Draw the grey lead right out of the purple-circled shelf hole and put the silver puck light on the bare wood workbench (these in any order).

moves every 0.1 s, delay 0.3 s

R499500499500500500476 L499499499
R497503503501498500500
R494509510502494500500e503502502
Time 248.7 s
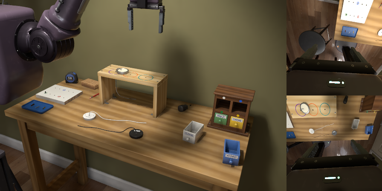C526 R501556504500600500593500462110e474490433 L333584553500600500592500462110e274506507

R491516518504489500500e507505504 L500500499
R487522525505485501500e513509505
R485526528506483501500
R485526530507482501500
R484526530507482501500e520517512
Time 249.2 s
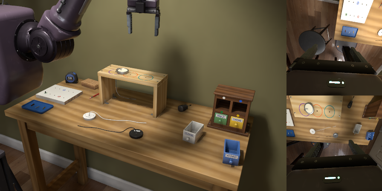C526 R497562510499600504597501474088e476491433 L333584553500600500592500462110e274506507

R483526529507482501500e523521515
R484526529507482501500e518518517
R485525530507483501500
R484526530507483501500
R484526529507482501500
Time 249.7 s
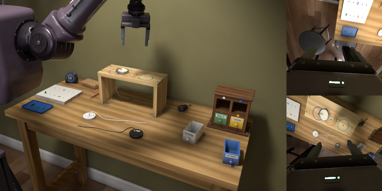C526 R489576525495599513600504505086e486500440 L333584553500600500592500462110e274506507

R484527528507482501500
R485527528507482501500e508516525
R486529526507482501500e509519525
R487530524507483501500e506517525
R489527520506486500500e503514523
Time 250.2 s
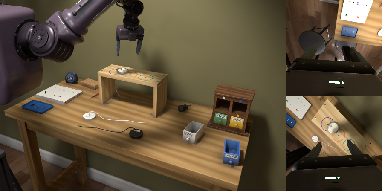C526 R480591542487597521592504539086e490505451 L333584553500600500592500462110e274506507

R492522514504491500500
R495513507502495500500
R498504502
hold
hold
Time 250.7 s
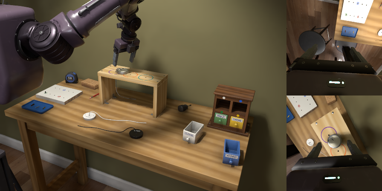C526 R473607555478594526577500564086e492513463 L333584553500600500592500462110e274506507

hold
hold
hold
R500499498
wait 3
R500504499
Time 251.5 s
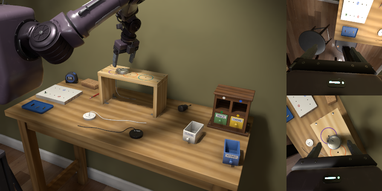C526 R473607555478594526577500564086e492514464 L333584553500600499592500462110e274506507

R499509499
R499514499
R499517499500500500460
R500515498500500500460
R500511498500500500460
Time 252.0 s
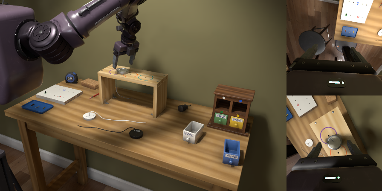C526 R473610555478594526577500564086e492515465 L333584553500600500592500462110e274506507

R500506499
R500501499501500500460
R499499498501500500460
R500499498500500500490
R500499499500500500490
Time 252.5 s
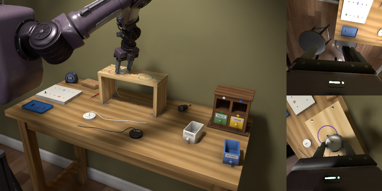C526 R473617555478594526577500564059e493517467 L333584553500600500592500462110e274506507

R500499499500500500490
hold
hold
R499490499
R499480499
R500467499
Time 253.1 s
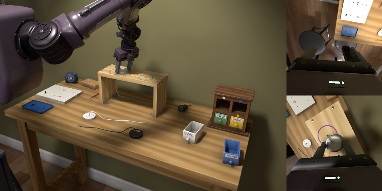C526 R473617555478594526577500564058e493517467 L333584553500600499592500462110e274506507

R500456499
R501449499502500499500
R502448499504500498500e499491483
R503447498505500498500e500494482
R505447497506500498500
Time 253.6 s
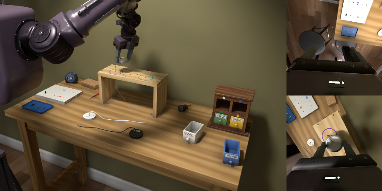C526 R473600555478594527577499564058e492512462 L333584553500600499592500462110e274506507

R507448497506500498500
R507448496506500498500
R508450495506500498500
R509454495505500498500
R508465496504500498500
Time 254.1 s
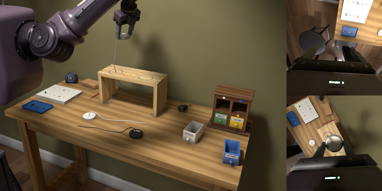C526 R476574554482591536577490564058e490506451 L333584553500600499592500462110e274507507

R506476497
R503489498501500499500
R501497499
hold
hold
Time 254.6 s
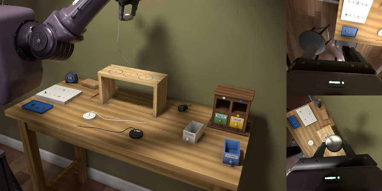C526 R480552553484589544576482563058e486501444 L333584553500600500592500462110e274506507

hold
hold
R499499498
hold
hold
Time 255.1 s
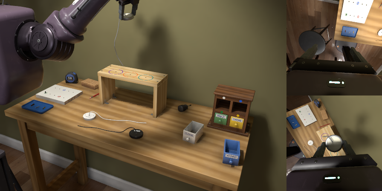C526 R480551553485588544576482562058e486500444 L333584553500600500592500462110e274507507

hold
hold
hold
hold
hold
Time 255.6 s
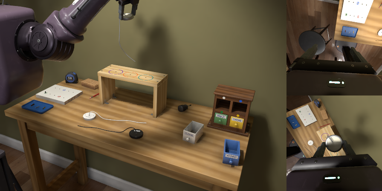C526 R480551552485588544576482562058e486500444 L333584553500600500592500462110e274507507

hold
hold
hold
hold
hold
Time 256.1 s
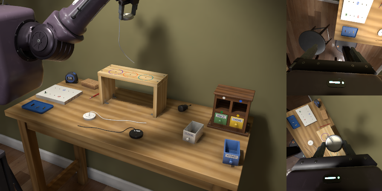C526 R480551552485588544576482562058e486500444 L333584553500600500592500462110e274507507

hold
hold
hold
hold
hold
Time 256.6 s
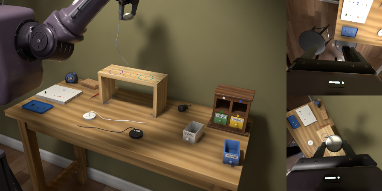C526 R480551552485588544576482562058e486500444 L333584553500600500592500462110e274507507

hold
hold
hold
hold
hold
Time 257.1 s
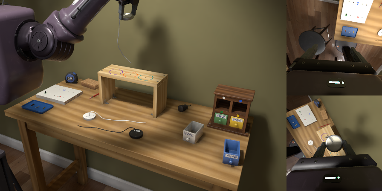C526 R480551552485588544576482562058e486500444 L333584553500600500592500462110e274507507

hold
hold
hold
hold
hold
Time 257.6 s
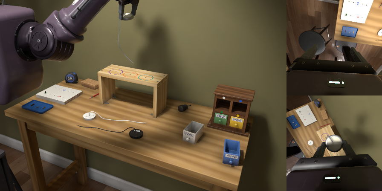C526 R480551552485588544576482562058e486500444 L333584553500600500592500462110e274507507

hold
hold
hold
hold
hold
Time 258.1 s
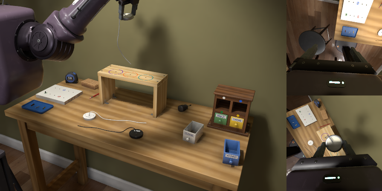C526 R480551552485588544576482562058e486500444 L333584553500600500592500462110e274507507

hold
hold
hold
hold
hold
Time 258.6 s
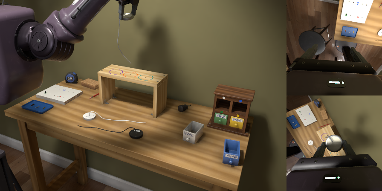C526 R480551552485588544576482562058e486500444 L333584553500600500592500462110e274507507

hold
R507500494
R517500488499501501500
R528499482
R537500477498501501500
R542501473497501501500
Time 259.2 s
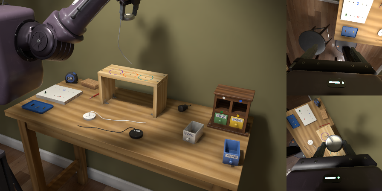C526 R481551552485589544576482562058e487501443 L333584553500600499592500462110e274507507

R543501472497501501500
R544500473497501501500
R544501473497502501500
R543502473497502500500
R543505472497501500500
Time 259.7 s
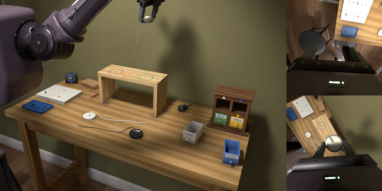C526 R502552540484590541578486562058e488502438 L333584553500600500592500462110e274507507

R541513473497501501500
R537523476497501501500
R531534481497502501500
R523542486497502501500
R513547490
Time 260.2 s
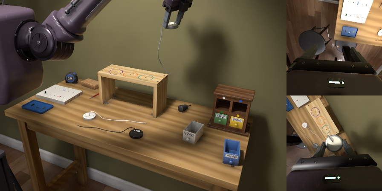C526 R529557524482592536579492560058e487501440 L333584553500600500592500462110e274507507

R505550494498501500500
R501550496497502501500
R499550496497502501500
R496549491498501501500
R492547485498501501500
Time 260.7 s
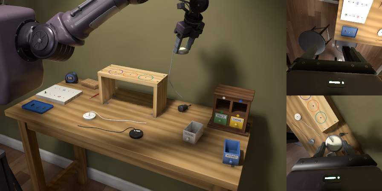C526 R538582519481593531581497559058e494510440 L333584553500600500592500462110e274507507

R488543476
R486537470
R485528470
R485520472e503528469
R485517473e500525469
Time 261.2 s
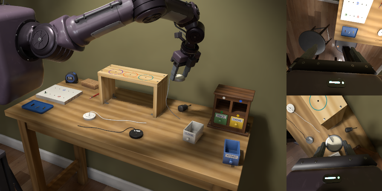C526 R535609510480594528582500557058e501522434 L333584553500600499592500462110e274507507

R484518474e495509476
R485517474e491493480
R484518472
R482524467
R482531465
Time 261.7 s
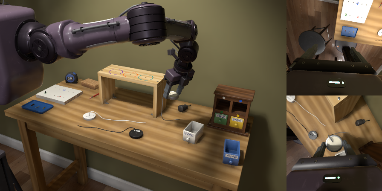C526 R528620497480594529582500557058e501534417 L333584553500600500592500462110e274506507

R484536468
R486541473
R489545480
R492545486
R496537491
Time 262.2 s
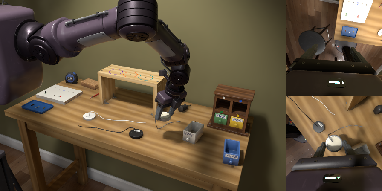C526 R519638479480594528582500557058e496528408 L333584553500600500592500462110e274506507

R498528496
R498519498
R498512499
R499505499
hold
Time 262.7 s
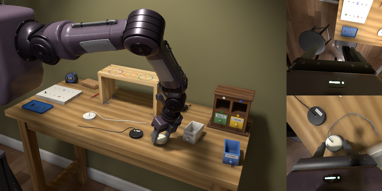C526 R517658473480594528582501557058e499537410 L333584553500600500592500462110e274506508

hold
hold
R499501500500500500521
hold
hold
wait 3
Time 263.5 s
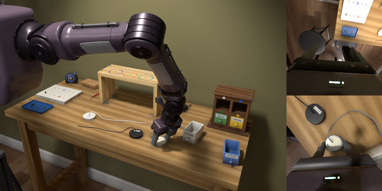C526 R517661473480594528582500557058e500540411 L333584553500600500592500462110e274506508

hold
hold
R499494499
R499487499
R499478500
R499468500
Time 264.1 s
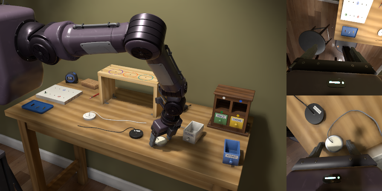C526 R517661473480594528582500557079e500540411 L333584553500600500592500462110e274506507

R499461500500500500531
R498460499
R499466499
R499475499
R499485500
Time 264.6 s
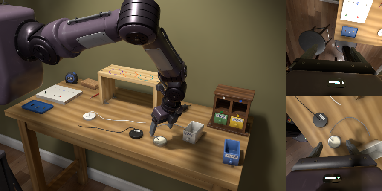C526 R517648473480594528582500557079e496530408 L333584553500600500592500462110e274506507

hold
hold
hold
hold
hold
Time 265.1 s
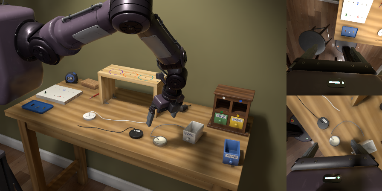C526 R517636473480594528582500557110e492523406 L333584553500600500592500462110e274506508

hold
hold
hold
R498499500
hold
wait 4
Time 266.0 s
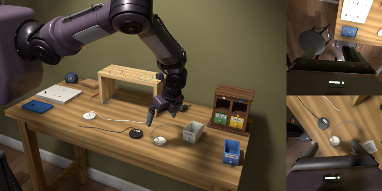C526 R516637474480594528582500557110e492523406 L333584553500600500592500462110e274506508

hold
hold
hold
hold
hold
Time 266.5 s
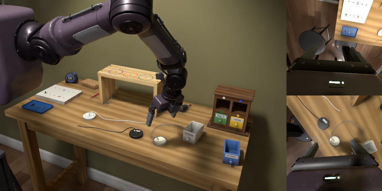C526 R517637474480594528582500557110e492523406 L333584553500600500592500462110e274506508

hold
hold
hold
hold
hold
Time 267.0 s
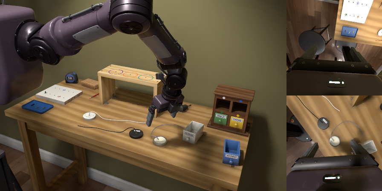C526 R517637474480594528582500557110e492523406 L333584553500600500592500462110e274506508

done
